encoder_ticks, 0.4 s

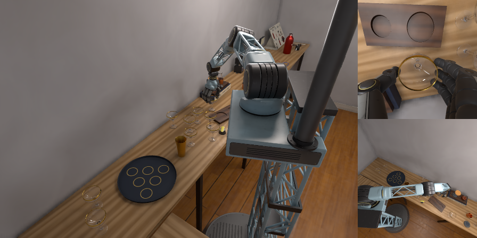R joints 81 84 20 55 -28 46 -107, 330 -800 125, 0 1 -100, 65 76 0, 87, tips 0 -55 176, 30 49 178, 0 55 178, -30 48 178. Torso joints 924. Camera 172 817 1072, 22 -79 -58, -97 -24 -5
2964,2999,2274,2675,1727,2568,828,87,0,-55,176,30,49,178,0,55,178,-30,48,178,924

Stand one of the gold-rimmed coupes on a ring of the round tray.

2977,2883,2281,2780,1740,2586,838,73,0,-45,175,30,46,178,0,44,177,-30,47,177,924
